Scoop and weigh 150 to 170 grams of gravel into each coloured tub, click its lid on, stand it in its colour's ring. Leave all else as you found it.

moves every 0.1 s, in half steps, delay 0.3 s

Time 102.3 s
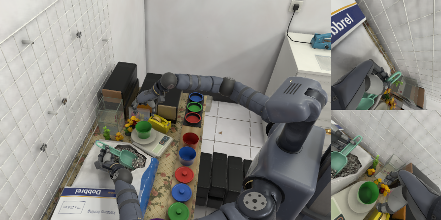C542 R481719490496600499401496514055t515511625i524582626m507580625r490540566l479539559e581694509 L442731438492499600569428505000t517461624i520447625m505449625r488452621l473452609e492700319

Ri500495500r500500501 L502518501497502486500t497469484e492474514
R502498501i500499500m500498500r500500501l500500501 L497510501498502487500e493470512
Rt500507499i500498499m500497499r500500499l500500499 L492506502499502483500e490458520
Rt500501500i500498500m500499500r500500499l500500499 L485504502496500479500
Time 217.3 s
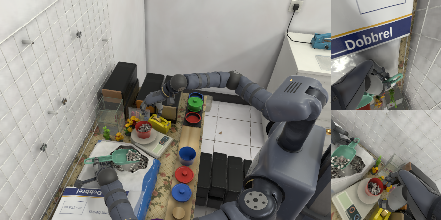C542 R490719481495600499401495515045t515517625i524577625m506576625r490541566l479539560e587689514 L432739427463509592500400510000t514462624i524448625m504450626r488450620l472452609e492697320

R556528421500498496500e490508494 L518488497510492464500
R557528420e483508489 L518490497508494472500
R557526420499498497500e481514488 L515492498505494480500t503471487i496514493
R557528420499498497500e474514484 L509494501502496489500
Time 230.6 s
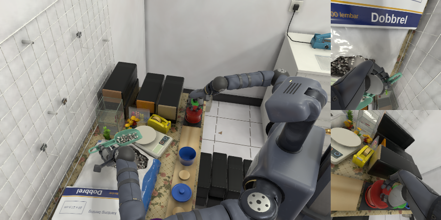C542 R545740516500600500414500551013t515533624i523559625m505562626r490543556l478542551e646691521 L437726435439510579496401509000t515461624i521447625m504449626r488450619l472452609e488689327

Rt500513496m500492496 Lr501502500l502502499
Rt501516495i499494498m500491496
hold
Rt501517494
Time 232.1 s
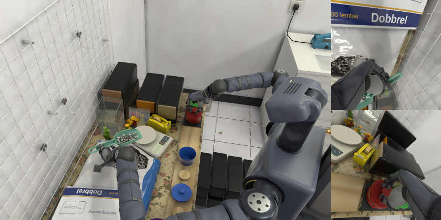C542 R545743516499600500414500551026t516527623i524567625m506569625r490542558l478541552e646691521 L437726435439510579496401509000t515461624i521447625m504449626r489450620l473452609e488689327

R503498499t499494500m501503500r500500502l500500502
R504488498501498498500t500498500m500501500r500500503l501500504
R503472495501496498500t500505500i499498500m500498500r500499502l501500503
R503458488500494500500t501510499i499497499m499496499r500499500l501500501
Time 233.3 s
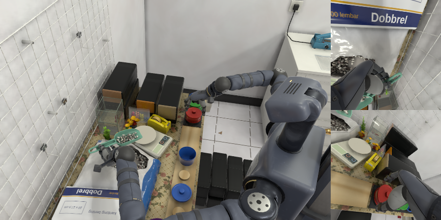C542 R544732500500600500409500542089t515496625i523599627m506601626r490540566l479539560e640691522 L437726435439510579496401509000t515461624i521447625m504449626r489450620l473452609e488689327

R486498421500488500500e435506502
R483502424500490500500e430506499
R480506426500490500500e425510496
R480508426498490499500 Lr500503499l500502499
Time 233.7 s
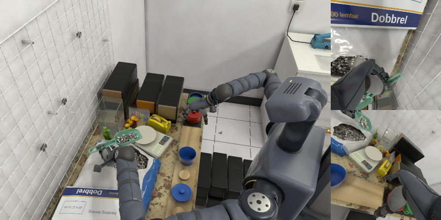C542 R542730485500600500407500536096t515491624i523600626m506603625r490540566l479539560e631693523 L437726435439510579496401509000t515461624i521447625m504449626r489450620l473452609e488689327

R479510428498492499500
R479510428500492500500
R479510428500490500500
R479510431500490500500
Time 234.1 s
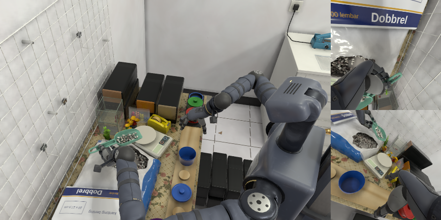C542 R538731467500600500404500528096t515491623i523601626m506603625r490540566l479539560e611696521 L437726435439510579496401509000t515462624i521447625m504449626r488450620l472453609e488689327

R480508441500492500500
R486506451500494500500e449502480
R491504469500496500500 Lr500504498l501502499
R495502485
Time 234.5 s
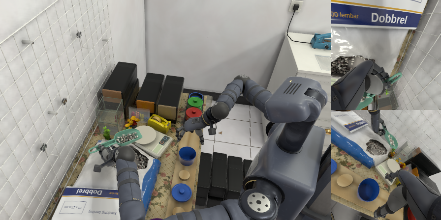C542 R533733452500600500402500522096t515491623i523601626m506603625r490540566l479539560e595699516 L437726435439510579496401509000t515462624i521447625m504449626r488451620l472452608e488689327

hold
hold
R501512498
R501524498
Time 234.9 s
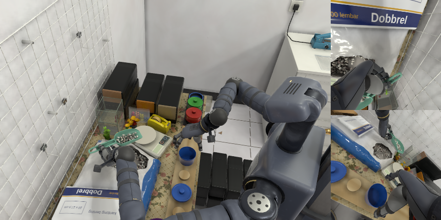C542 R531734446500600500402500519096t515491623i523601626m506603625r490540566l479539560e590699514 L437726435439510579496401509000t515462624i521447625m504449626r488451620l472453608e488689327

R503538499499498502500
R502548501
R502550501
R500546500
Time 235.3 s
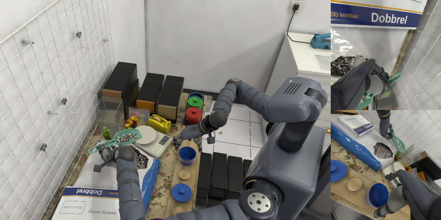C542 R531738446500600500402500519096t515491623i523601626m506603625r490540566l479539560e592702514 L437726435439510579496401509000t515462624i521447625m504449626r488451620l472453608e488689327

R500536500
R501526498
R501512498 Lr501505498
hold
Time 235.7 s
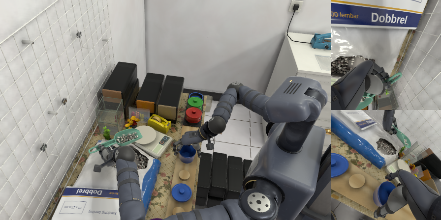C542 R532748446500600500402500519096t515491623i523601626m506603625r490540566l479539560e594708513 L437726435439510579496401509000t515462624i521447625m504449626r488451620l472453608e488689327

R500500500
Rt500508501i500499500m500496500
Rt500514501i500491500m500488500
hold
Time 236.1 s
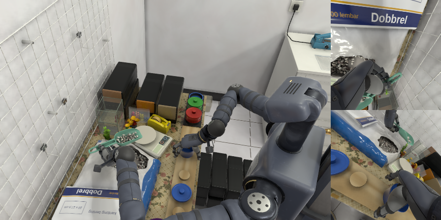C542 R532750446500600500402500519096t515491623i523601626m506603625r490540566l479539560e594709513 L437726435439510579496401509000t515462624i521447625m504449626r488451620l472453608e488689327

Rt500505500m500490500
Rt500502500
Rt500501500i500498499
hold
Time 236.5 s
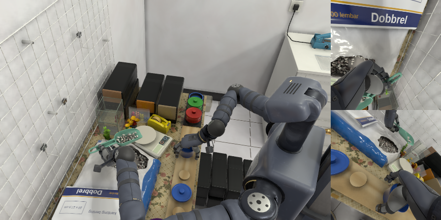C542 R532750446500600500402500519072t515504625i523592626m506591625r490540566l479539560e595709513 L437726435439510579496401509000t515462624i521447625m504449626r488451620l472453608e488689327

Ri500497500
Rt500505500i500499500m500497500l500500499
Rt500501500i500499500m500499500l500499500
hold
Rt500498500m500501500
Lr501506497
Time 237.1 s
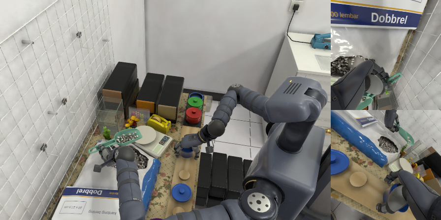C542 R532750446500600500402500519066t515507625i523589625m506587625r490540566l479539559e595709513 L437726435439510579496401509000t515462624i521447625m504449626r488451620l472453608e488689327

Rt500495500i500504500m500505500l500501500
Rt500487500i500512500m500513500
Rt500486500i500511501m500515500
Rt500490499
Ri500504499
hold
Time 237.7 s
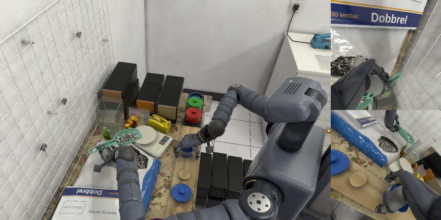C542 R532750446500600500402500519085t515497625i523597626m506596626r490540566l478539560e595709513 L437726435439510579496401509000t515462624i521447625m504449626r487452620l472453608e488689327

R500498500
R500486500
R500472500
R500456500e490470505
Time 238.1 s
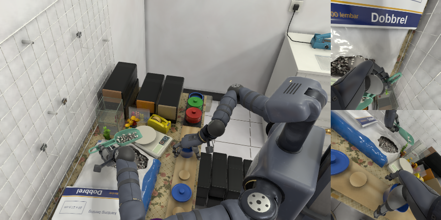C542 R532750446500600500402500519096t515491624i523600626m506604626r490540566l478539560e595709513 L437726435439510579496401509000t515462624i521447625m504449626r487452620l472453608e488689327

R501446503 Lr502507497l500501500
R501454517
R503472533
R504488547
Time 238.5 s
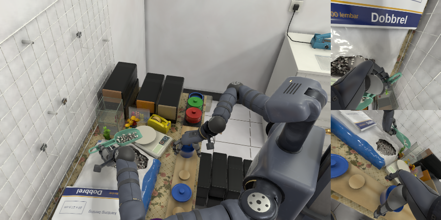C542 R531743446499600500402500519096t515490624i523599626m506604626r490540566l478539560e593705513 L437726435439510579496401509000t515462624i521447625m504449626r487452620l472453608e488689327

R505500553 Lt504472487r501505497
R505518538
R502532520
R500542507
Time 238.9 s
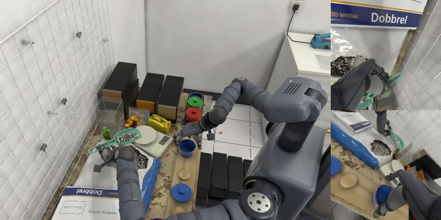C542 R532738453500600500402500519096t515490624i523599626m506604626r490540566l478539560e598701517 L437726435439510579496401509000t516462624i521447625m504449626r488452620l472453609e488689327

R501546503
R500538500
R500528500
R501516498
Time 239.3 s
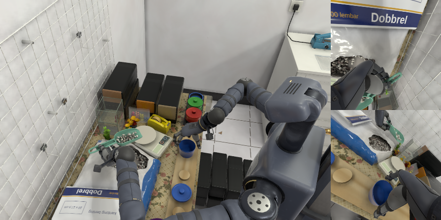C542 R532745458500600500402500519096t515490624i523599626m506604626r490540566l478539560e605703518 L437726435439510579496401509000t515462624i521447625m504449626r489452620l472453609e488689327

hold
hold
Rt500505501i501505499m500496500
Rt500513501m500489500
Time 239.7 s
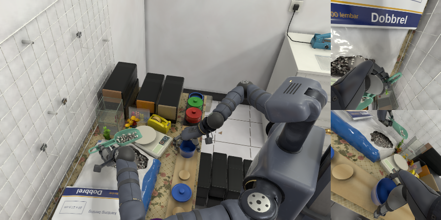C542 R532751457500600500402500519096t515490624i523600626m506604626r490540566l478539560e606706518 L437726435439510579496401509000t515462624i521447625m504449626r489452620l472453609e488689327

Rm500489500
Rt500509500m500489500
Rt500501500i500494501m500499500l501500499
Rt500500499i500495501m500498500l501500500
Rt500498499i500488500m500500499
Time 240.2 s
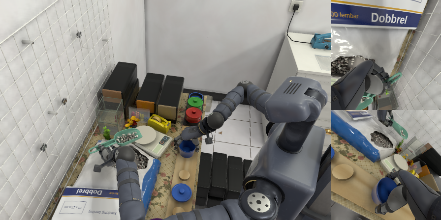C542 R532751457500600500402500519081t515502625i524604625m506593625r490540566l478539560e606707518 L437726435439510579496401509000t515462624i521447625m504449626r489452620l472453609e488689327

Rt500498500i500489500
Rt500503500i500502500m500498500
Rt500510500i500503500m500495500r500500499l500500499
Rt500501500i500500499m500499500r500501500
